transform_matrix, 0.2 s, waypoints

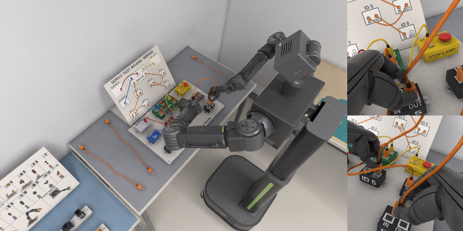R 412 -74 888, 2 46 -89, 100 0 2, 2, tips 13 30 105, 13 50 105, 5 38 53, -9 35 47, -18 35 43. L 509 26 853, 5 -45 -89, -99 -11 0, 1, tips 14 -30 104, 15 -50 105, 6 -38 53, -9 -36 47, -18 -35 42. Base. Camera -21 725 2067, 37 -40 -84, -75 -66 -2
right matrix: -0.005 1.000 0.018 0.412 0.890 -0.004 0.456 -0.074 0.456 0.018 -0.890 0.888; gripper: 0.002; thumb: 0.013 0.030 0.105; index: 0.013 0.050 0.105; middle: 0.005 0.038 0.053; ring: -0.009 0.035 0.047; little: -0.018 0.035 0.043
left matrix: 0.095 -0.994 0.047 0.509 -0.889 -0.106 -0.447 0.026 0.449 0.000 -0.894 0.853; gripper: 0.001; thumb: 0.014 -0.030 0.104; index: 0.015 -0.050 0.105; middle: 0.006 -0.038 0.053; ring: -0.009 -0.036 0.047; little: -0.018 -0.035 0.042
base: 0.000 0.000 0.000

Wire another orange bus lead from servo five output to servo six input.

right matrix: -0.004 1.000 0.018 0.412 0.890 -0.004 0.456 -0.074 0.456 0.018 -0.890 0.888; gripper: 0.000; thumb: 0.014 0.044 0.100; index: 0.015 0.036 0.100; ring: -0.009 0.036 0.047; little: -0.018 0.035 0.042
left matrix: 0.072 -0.997 0.034 0.509 -0.891 -0.080 -0.447 0.025 0.449 0.001 -0.894 0.848; thumb: 0.014 -0.045 0.099; index: 0.016 -0.035 0.099
